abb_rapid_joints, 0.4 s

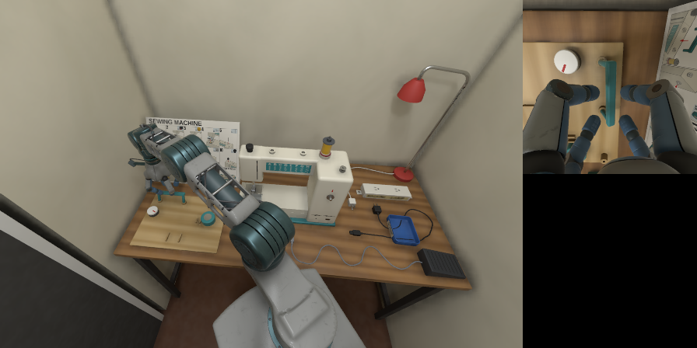R joints -7 -15 65 48 0 67 99, 714 224 810, -1 0 -100, 24 -97 0, 48, tips 0 -33 158, 34 0 158, 0 33 157, -34 0 157. Torso joints 561. Base. Head -26 47. Camera 12 129 1533, 61 -30 -74, -44 -90 0
MoveAbsJ [-7.4,-15.0,65.1,47.8,-0.2,67.5,98.8], vmax, fine, tool0;
g_MoveTo 47.8;
Set_thumb [0.0,-33.4,157.7];
Set_index [33.8,0.0,157.8];
Set_middle [0.0,33.4,157.3];
Set_ring [-33.7,0.0,157.5];
Set_torso [561.3];
Set_base [0.0,0.0,0.0];
Set_head [-26.0,47.3];

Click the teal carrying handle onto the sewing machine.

MoveAbsJ [-7.4,-15.2,66.7,48.5,0.0,65.0,98.8], vmax, fine, tool0;
g_MoveTo 47.6;
Set_thumb [0.0,-33.7,157.9];
Set_middle [0.0,33.0,157.3];
Set_ring [-33.7,0.0,157.4];
Set_base [0.1,0.0,0.0];
